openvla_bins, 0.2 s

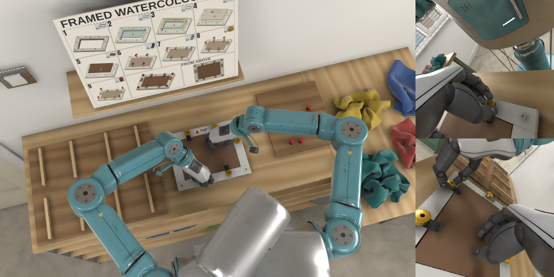R 42 24 1390, 0 36 93, -100 -1 0, 18, tips 16 31 123, 23 63 125, 6 65 125. L -29 143 1339, 0 35 93, -90 -41 16, 12, tips 19 -33 124, 24 -60 124, 6 -61 125. Base. Camera 2159, 0 -36 -93

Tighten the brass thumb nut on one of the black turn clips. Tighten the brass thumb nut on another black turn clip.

128 128 128 128 128 128 62 128 128 128 128 128 128 128 128 128 128 128 129 128 128 128 47 129 134 129 129 124 129 128 123 129 128 128 128
